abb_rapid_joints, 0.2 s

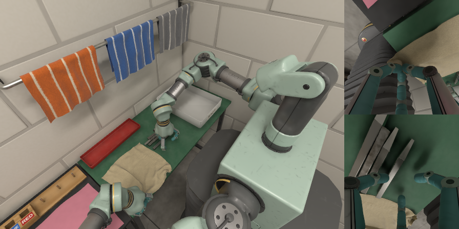R joints 95 17 -114 103 -110 79 62, 443 -46 838, -4 0 -100, -100 0 4, 57, tips 0 -36 137, 32 18 138, -32 18 138. L joints 98 69 -124 133 -108 59 43, 317 237 849, -5 -37 -93, 100 -2 -4, 0, tips 0 9 144, 5 -3 142, -5 -3 141. Torso joints 347. Base. Camera 49 362 1625, 45 -53 -72, -78 -62 -3
T_ROB_R: MoveAbsJ [94.6,17.2,-114.5,102.9,-110.5,78.6,61.5], vmax, fine, tool0;
T_ROB_R: g_MoveTo 57.0;
T_ROB_R: Set_thumb [0.0,-36.3,137.3];
T_ROB_R: Set_index [31.5,18.3,137.6];
T_ROB_R: Set_middle [-31.9,18.2,138.1];
T_ROB_L: MoveAbsJ [98.2,68.7,-123.7,133.4,-108.4,59.3,43.0], vmax, fine, tool0;
T_ROB_L: g_MoveTo 0.0;
T_ROB_L: Set_thumb [0.0,9.0,143.5];
T_ROB_L: Set_index [5.4,-3.1,142.0];
T_ROB_L: Set_middle [-4.9,-2.8,141.2];
Set_torso [346.9];
Set_base [0.0,0.0,0.0];

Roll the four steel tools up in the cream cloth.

T_ROB_R: MoveAbsJ [94.5,17.3,-114.5,103.7,-110.6,78.7,62.2], vmax, fine, tool0;
T_ROB_R: g_MoveTo 56.7;
T_ROB_R: Set_thumb [0.0,-35.4,137.5];
T_ROB_R: Set_index [31.8,18.6,137.6];
T_ROB_R: Set_middle [-31.9,17.9,137.4];
T_ROB_L: g_MoveTo 26.5;
T_ROB_L: Set_thumb [0.0,-14.4,127.0];
T_ROB_L: Set_index [-21.8,12.3,116.8];
T_ROB_L: Set_middle [21.2,12.3,116.7];
